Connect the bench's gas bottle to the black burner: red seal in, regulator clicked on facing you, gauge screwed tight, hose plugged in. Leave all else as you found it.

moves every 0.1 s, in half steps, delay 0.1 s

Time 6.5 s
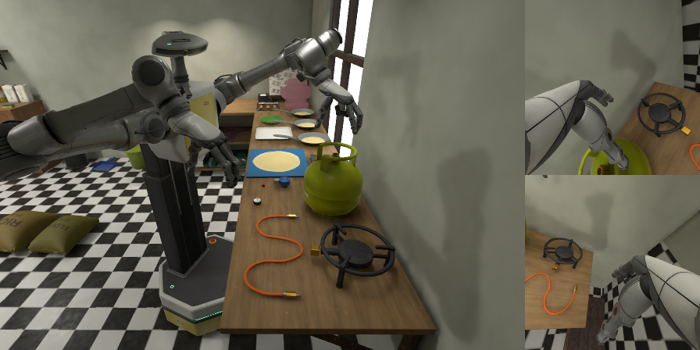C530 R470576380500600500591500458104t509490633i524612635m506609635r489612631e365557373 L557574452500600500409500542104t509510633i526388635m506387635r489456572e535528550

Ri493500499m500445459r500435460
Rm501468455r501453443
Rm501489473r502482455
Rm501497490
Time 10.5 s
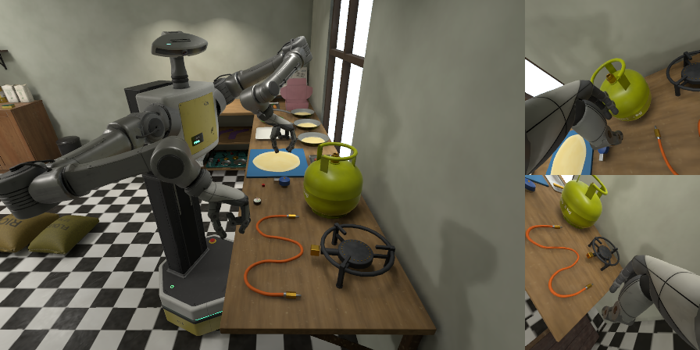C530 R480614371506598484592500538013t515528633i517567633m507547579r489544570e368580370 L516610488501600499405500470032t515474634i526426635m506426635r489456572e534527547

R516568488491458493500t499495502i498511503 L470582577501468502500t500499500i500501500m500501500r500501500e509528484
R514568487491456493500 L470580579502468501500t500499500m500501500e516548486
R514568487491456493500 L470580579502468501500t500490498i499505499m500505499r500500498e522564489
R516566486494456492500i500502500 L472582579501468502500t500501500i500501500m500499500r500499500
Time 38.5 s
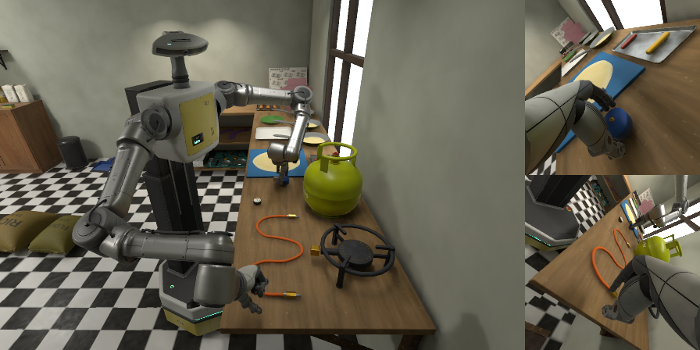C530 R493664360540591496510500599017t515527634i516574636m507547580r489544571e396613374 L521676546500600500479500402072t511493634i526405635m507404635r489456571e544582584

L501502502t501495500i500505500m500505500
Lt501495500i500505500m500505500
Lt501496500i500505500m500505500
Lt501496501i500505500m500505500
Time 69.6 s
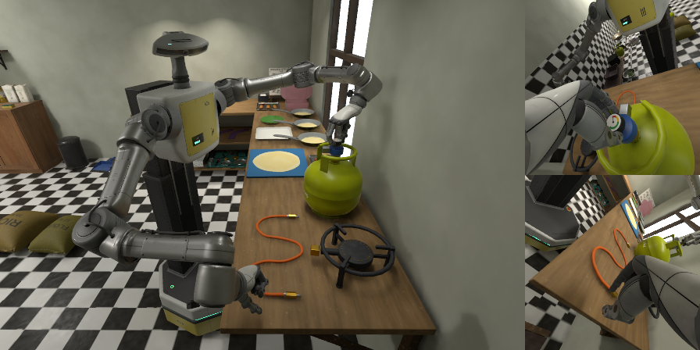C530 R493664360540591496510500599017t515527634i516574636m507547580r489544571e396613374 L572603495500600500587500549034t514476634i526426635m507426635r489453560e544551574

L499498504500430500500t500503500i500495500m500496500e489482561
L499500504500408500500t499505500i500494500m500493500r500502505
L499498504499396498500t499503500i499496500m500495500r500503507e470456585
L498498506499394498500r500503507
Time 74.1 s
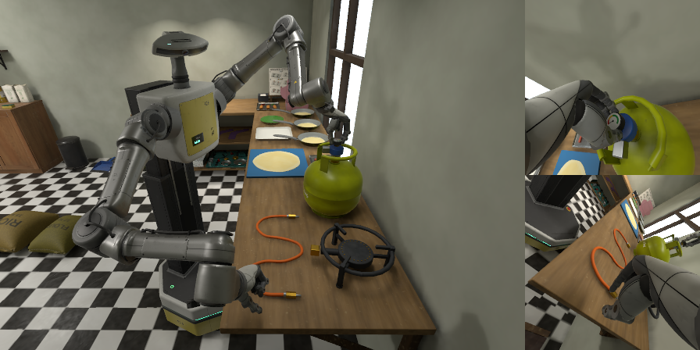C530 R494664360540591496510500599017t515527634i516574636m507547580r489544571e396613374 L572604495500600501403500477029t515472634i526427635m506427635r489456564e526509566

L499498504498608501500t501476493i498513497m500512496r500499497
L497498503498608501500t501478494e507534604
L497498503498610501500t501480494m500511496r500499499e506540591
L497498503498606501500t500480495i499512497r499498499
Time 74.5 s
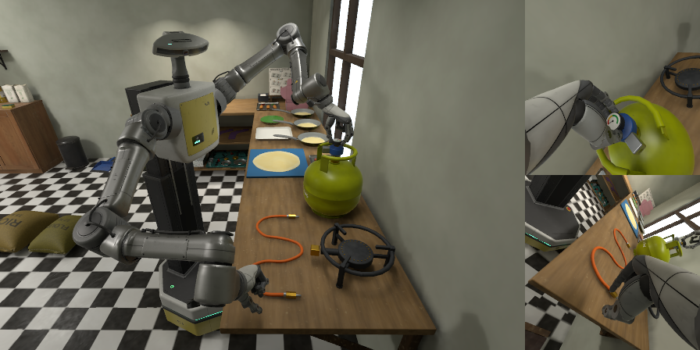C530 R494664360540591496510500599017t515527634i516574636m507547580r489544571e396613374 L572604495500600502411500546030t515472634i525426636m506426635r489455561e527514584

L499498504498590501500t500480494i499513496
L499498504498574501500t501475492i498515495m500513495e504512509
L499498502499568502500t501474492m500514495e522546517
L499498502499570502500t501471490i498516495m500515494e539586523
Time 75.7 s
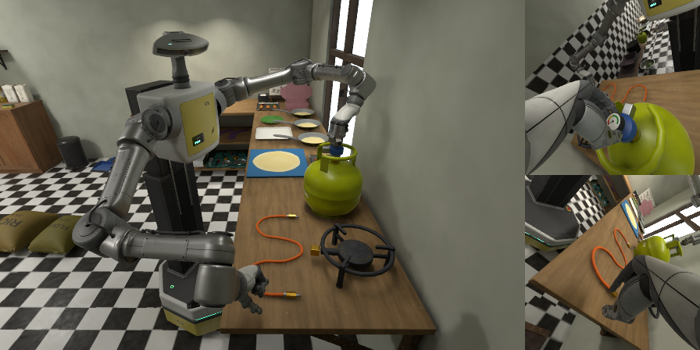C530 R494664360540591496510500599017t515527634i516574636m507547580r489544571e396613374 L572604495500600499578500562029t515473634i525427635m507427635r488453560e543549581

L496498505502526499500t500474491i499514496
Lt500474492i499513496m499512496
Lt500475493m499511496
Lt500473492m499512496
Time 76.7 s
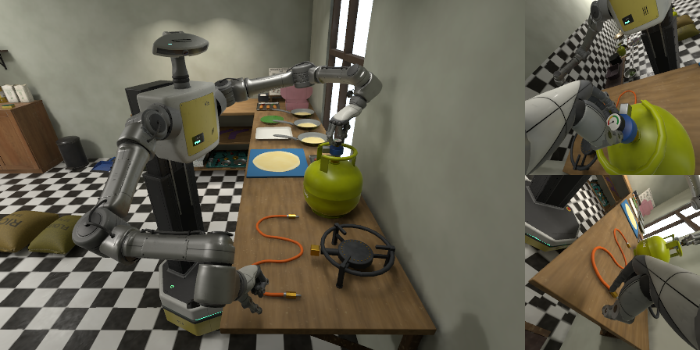C530 R494664360540591496510500599017t515527634i516574636m507547580r489544571e396613374 L572604495499600500588501548030t515474634i526428635m507428635r488453560e544552573

L498498506501506498500t500501500i501500500m499500500
L499498504502498499500i501500500m500499500
L499498504502486499500i500499500
L500498506501464498500t500500499m500499500
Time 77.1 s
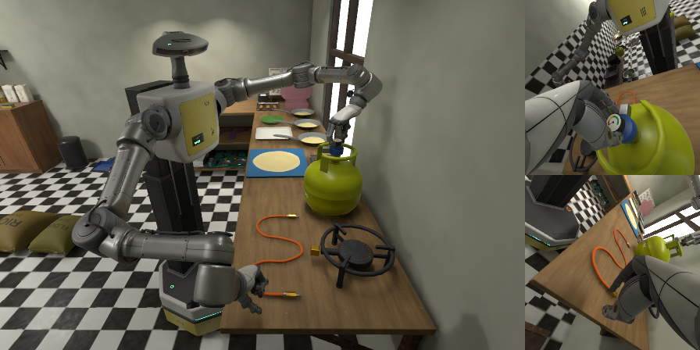C530 R493664360540591496510500599017t515527634i516574636m507547580r489544571e396613374 L572604495500600500588500547033t514476634i526427635m506427636r488453560e544552572

L500498506499444498500t500502500i500497500m500497500
L498498506498418499500t499505500i500493500m500493500r500501503e486478575
L499498504500398500500t499504500i500493500m500493499r500501505
L499498504499392498500t500501500i499496500m500496500r500501506e467448580
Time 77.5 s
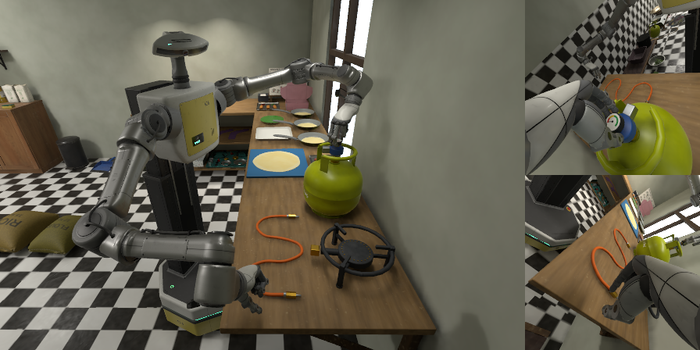C530 R494664360540591496510500599017t515527634i516574636m507547580r489544571e396613374 L572604495500600501556499583042t514479634i526421635m506421636r489454562e542549584

L497498503499396498500r501501506
L495496503496404499500i500501500r501501505e466438540
L496498501497414497500r500502504e469434516
L498498501497420497500
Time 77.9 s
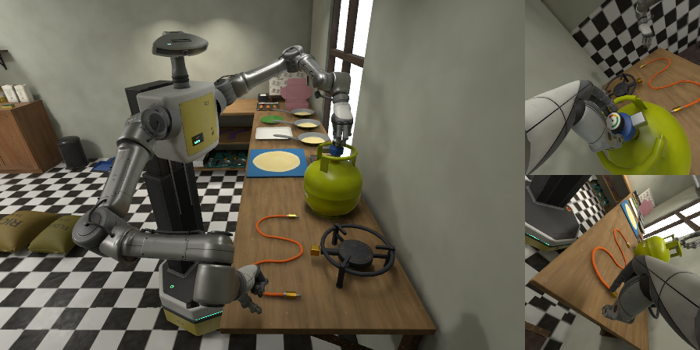C530 R493664360540591496510500599017t515527634i516574636m507547580r489544571e396613374 L572604496500600502485498599044t514479634i526419635m506419636r489455569e535537598

L496498501496420499500r500501501
L495498503498420499500e506514500
L497498503499418498500
L499500502499406498500
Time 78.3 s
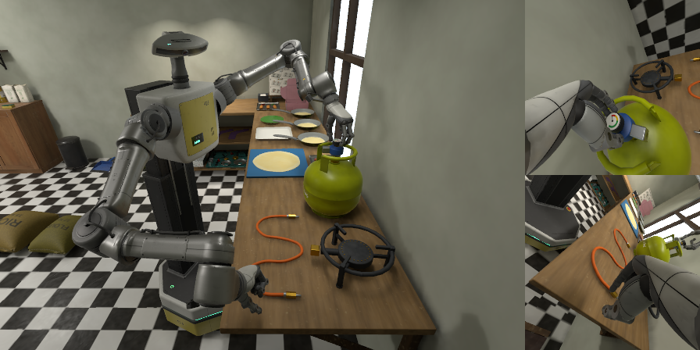C530 R493664360540591496510500599017t515527634i516574636m507547580r489544571e396613374 L571603496499600501432499573044t514479634i526420635m506419636r489457571e532531599

L498498499501394498500
L497498497501388498500e518482403
L496498499501386498500
L498498501502386499500e508480380
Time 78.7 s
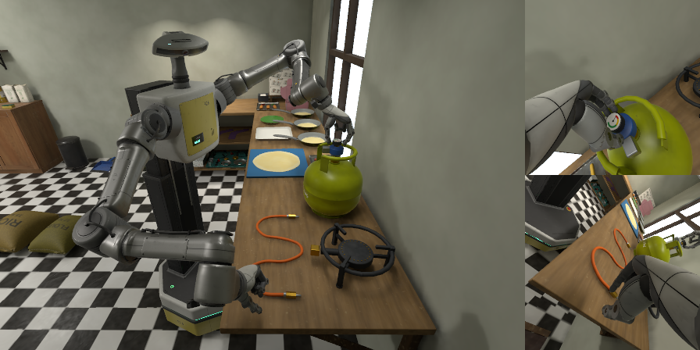C530 R493664360540591496510500599017t515527634i516574636m507547580r489544571e396613374 L572604495499600499400499503044t514479634i526420635m506419636r489457571e535531587

L498498501504388499500e498476373
L498498501504386499500
L497498503502386499500e492496386
L497500503502386501500e471474378
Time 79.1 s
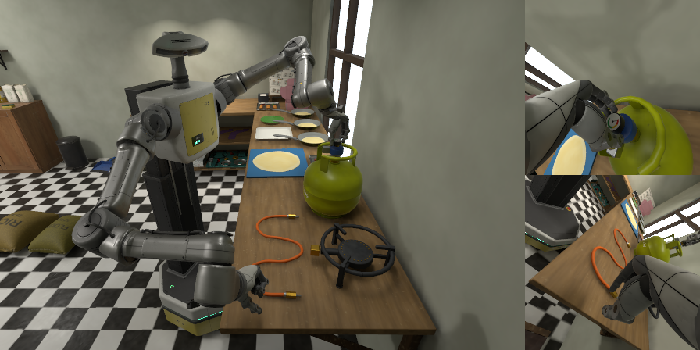C530 R493664360540591496510500599017t515527634i516574636m507547580r489544571e396613374 L572604495500600499432500427044t514479634i526420635m506419636r489457571e536527563

L497498503501390502500e453458371
L496492501502414501500e458474395
L498492499502442499500e472492428
L499496504500470500500e485500456
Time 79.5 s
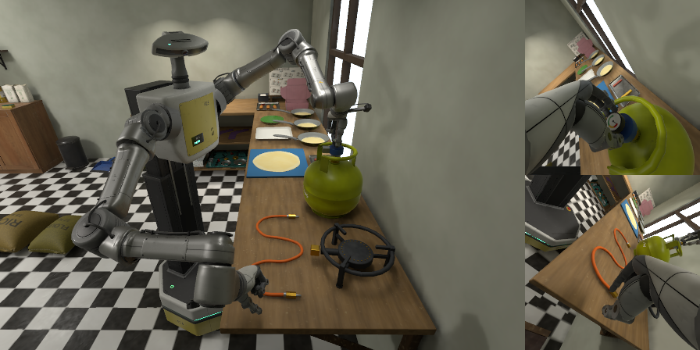C530 R493664360540591496510500599017t515527634i516574636m507547580r489544571e396613374 L571604495500600500495500400044t514479634i526420635m506419636r489457571e528520541

L499498504
hold
hold
L499498502500502500500t500499500i500502500m501502500
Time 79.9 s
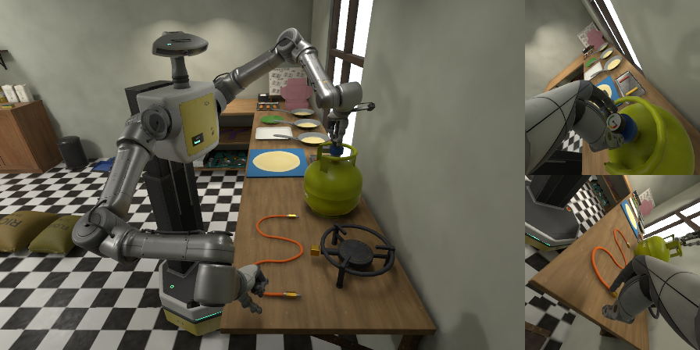C530 R493664360540591496510500599017t515527634i516574636m507547580r489544571e396613374 L572604495500600500504500400044t514479634i526420635m506419636r489457571e526519537

L499498502500506500500t501495500i500505500m501506500
L499498504500512500500t501492500i500505500
L499498504500522500500t501496500i500505500m500506500
L497498503500542500500t501496500i500505500m500506500
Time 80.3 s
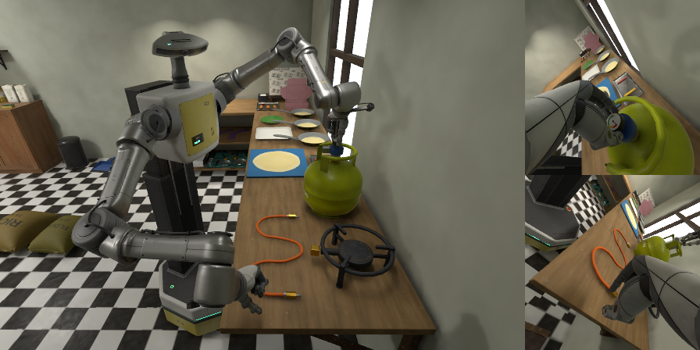C530 R493664360540591496510500599017t515527634i516574636m507547580r489544571e396613374 L572603495500600500494500400033t514474634i526425636m507425636r489457571e526518538

L497498503500564500500t501484496i499508498m499509497r500500499
L499500504498586499500t504466488i498517495m499516493r500500497
L499500504498602499500t505456480i497521492m499521490r500500497e500472568
L499498504500608500500t505459482i497520493m499519491r500500497
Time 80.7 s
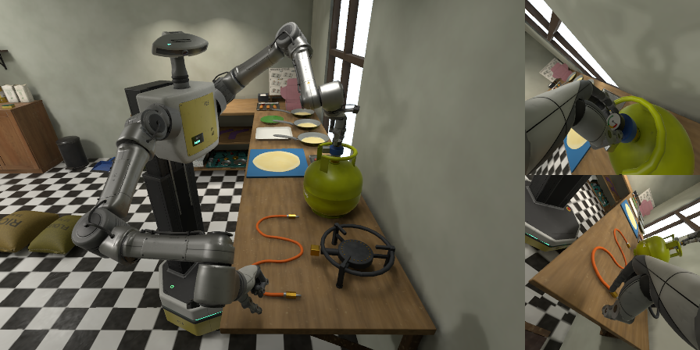C530 R493664360540591496510500599017t515527634i516574636m507547580r489544571e396613374 L572604495500600500447500415029t515472634i526427635m506427635r489457569e526514545

L499498504500610500500t504460483i497521493m499520491r500500497
L499498504498610501500t504463485i497520494m500519492r500500497e509502608
L499498504498610501500t503468488i497518495m501517493r500499497
L499498504498610501500t502472491i498515496m500514495r500499497e510526613
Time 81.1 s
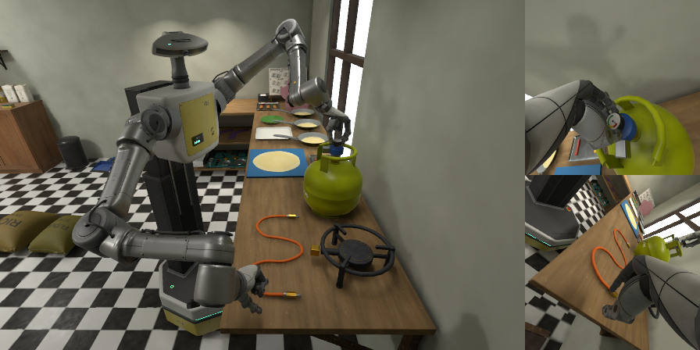C530 R494664360540591496510500599017t515527634i516574636m507547580r489544571e396613374 L571604495500600501402500481029t515471634i526427635m506427635r489457565e527511565

L499498504498610501500t502475492i498514496m500513495r500499497
L499500504498612501500t501478494i498512497m500512496r500499497e500528589
L497500503498608501500t501480494m500511496
L497500503498590501500t501481495i498511498r500499499
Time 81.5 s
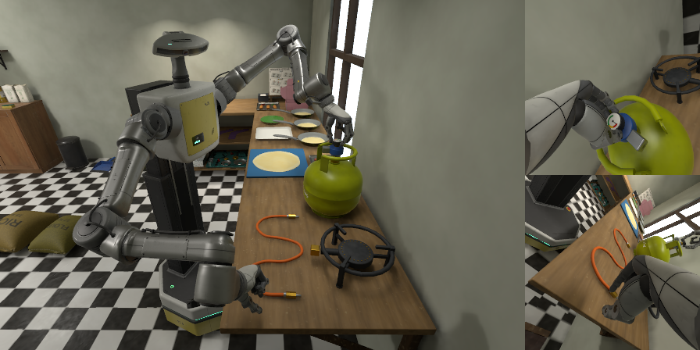C530 R494664360540591496510500599017t515527634i516574636m507547580r489544571e396613374 L572604495500600501420499560029t515472634i526426635m507426636r489455561e527516587

L499500504498572501500t501481494i498511497r500498499
L499498502499564502500t501477493i498513496m500513495e511518505
L499500502500564500500t501475492i498515496m500514495e533566522
L499500502499570502500t502470490i498515496m500515495e546604529
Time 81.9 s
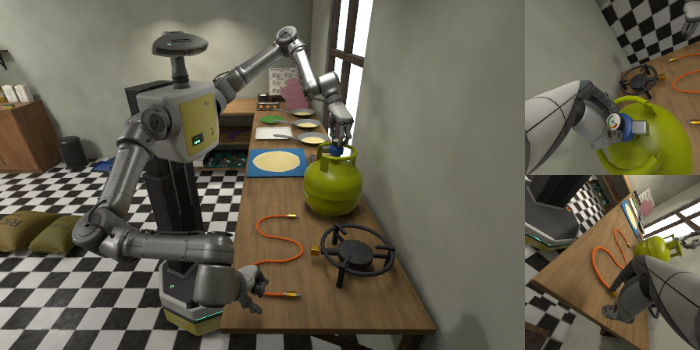C530 R493664360540591496510500599017t515527634i516574636m507547580r489544571e396613374 L572604495501600501469499595029t515473634i525427635m506427635r489453560e529522594

L499498504499574502500t502468488i498516495m500515494e548612513
L499498504499586502500t502468489
L497498503499600502500t502469489
L498498501499608502500t501470490m500515494
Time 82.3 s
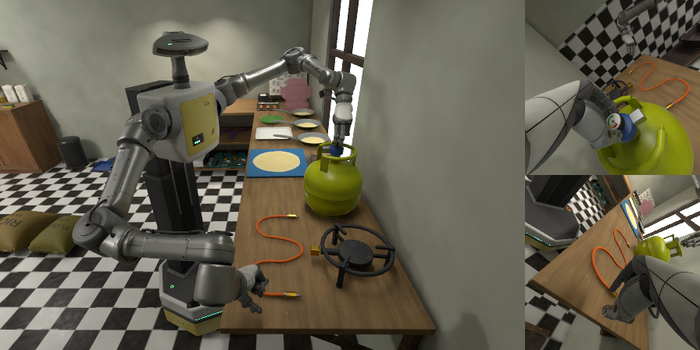C530 R493664360540591496510500599017t515527634i516574636m507547580r489544571e396613374 L572604495501600500522500598029t515472634i526427635m506427635r489453560e536538595

L498498501502612501500t501472491i498515496m500514495e536552394
L497498503502594501500t501474491i498513496m500513495
L497498503502566501500t500475493i498513497m500512496
L497498503502536501500t500477493i498512497m500511496
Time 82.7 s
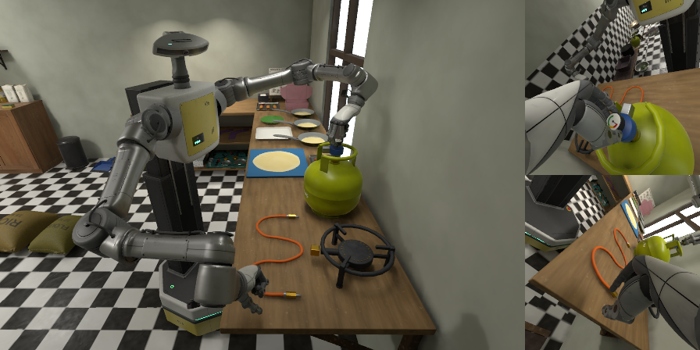C530 R494664360540591496510500599017t515527634i516574636m507547580r489544571e396613374 L572604495500600500584500554029t515473634i526427635m506427635r489453560e543551576

L497498503502514499500t500477493
Lt500477493i498511497m500510496
Lt500478494
L497498503500500500500t500474493i498512497m500511496
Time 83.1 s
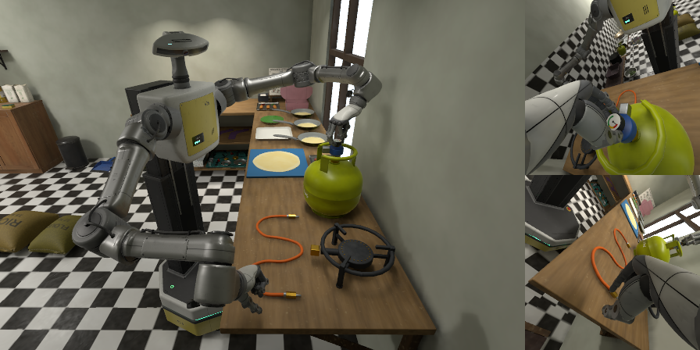C530 R493664360540591496510500599017t515527634i516574636m507547580r489544571e396613374 L572604495500600500588500548030t515473634i526427635m506427635r489453560e544551573

Lt500474492
Lt500474492
Lt500474492
Lt500474492
L497498503501502498500t500485496i499506498m500506498
L497498503501506498500t500499500i500501500m500501500
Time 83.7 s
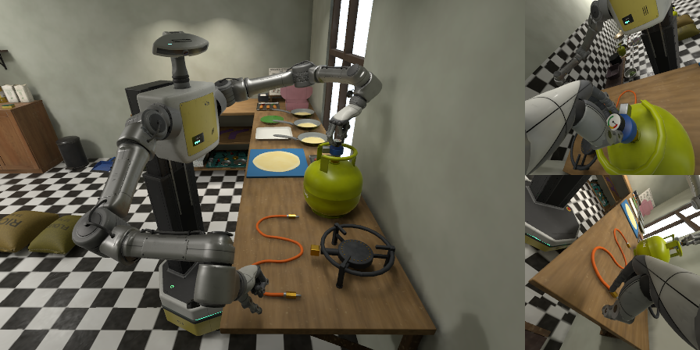C530 R493664360540591496510500599017t515527634i516574636m507547580r489544571e396613374 L572604495499600499588501548030t515473634i525428635m506427635r489453560e544551573

Lt500501500i500499500m500499500
L499498504502492499500
L499498504502476499500t500499500i500499500m500499500
L499500504500454500500t500500499i500498500m500499500
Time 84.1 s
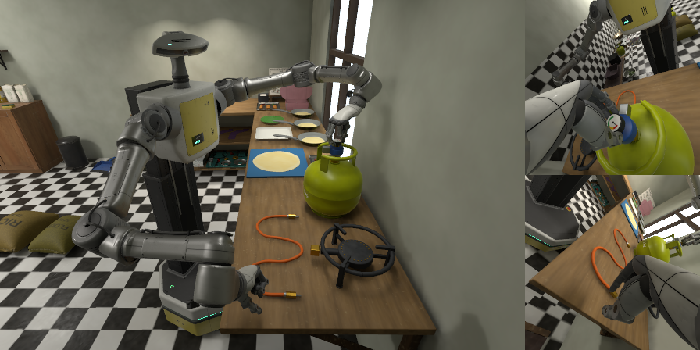C530 R493664360540591496510500599017t515527634i516574636m507547580r489544571e396613374 L572604495500600500587500549034t514476634i526426636m506426636r489453560e544551573

L501500504500430500500t500503500i500495500m500496500e489482561
L500498506501406498500t499505500i500494500m500493500r500502505
L499496504499394498500t499503500m500495500r500503507e470454587
L497498503497394497500t500501500r500503507
